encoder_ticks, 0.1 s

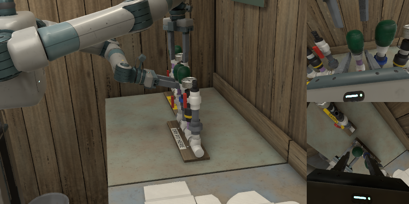R joints 101 -14 -90 45 -81 95 -156, 670 176 323, 0 0 -100, 58 -81 0, 65. L joints 65 43 -94 127 -11 -84 94, 675 180 204, 95 -1 -30, -1 -100 0, 54. Torso joints 759. Base. Camera 375 -1248 682, 11 93 -36, 99 -14 -6
3193,1883,1021,2561,1131,3128,278,65,2785,2542,979,3497,1923,1092,3117,54,759,0,0,2048

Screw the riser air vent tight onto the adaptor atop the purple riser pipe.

3189,1880,1020,2566,1122,3123,197,65,2785,2542,979,3496,1923,1092,3117,54,759,0,0,2048
